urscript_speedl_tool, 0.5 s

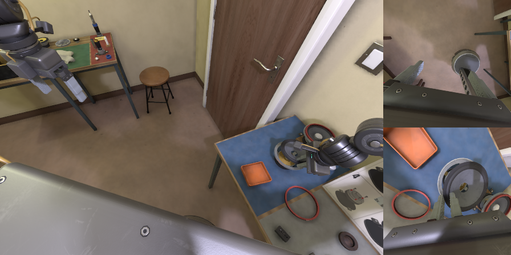R 446 607 264, 5 97 25, 21 -25 94, 14. L -360 301 339, 0 100 0, 96 0 -27, 110. Camera 1509, 0 81 59, 100 0 0

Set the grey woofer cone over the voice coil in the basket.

speedl(in_tool([0.008, 0.000, 0.010, 0.00, 0.00, -0.04]), a=5) # right
rq_move(255) # right
speedl(in_tool([0.000, 0.000, 0.000, 0.00, 0.00, 0.00]), a=5) # left
rq_move(0) # left
